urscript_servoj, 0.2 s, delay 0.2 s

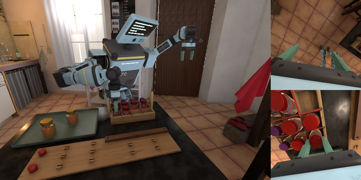R joints 106 56 -72 109 -97 98 -18, 492 -293 834, -1 -1 -100, 94 -35 -1, 39. L joints 6 127 44 98 124 -96 32, 465 367 1079, 0 0 -100, 0 -100 0, 110. Torso joints 323. Base. Camera 1091 -543 1172, -79 51 -33, 55 84 -1
servoj([1.8544, 0.9763, -1.2494, 1.9098, -1.6867, 1.7140, -0.3169]) # right
rq_move(165) # right
servoj([0.1046, 2.2103, 0.7742, 1.7110, 2.1607, -1.6751, 0.5573]) # left
rq_move(0) # left
set_torso([0.323])
set_base([0.000, 0.000, 0.0000])

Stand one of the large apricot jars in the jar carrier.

servoj([1.8651, 0.9753, -1.2426, 1.9102, -1.6761, 1.7274, -0.3151]) # right
rq_move(130) # right
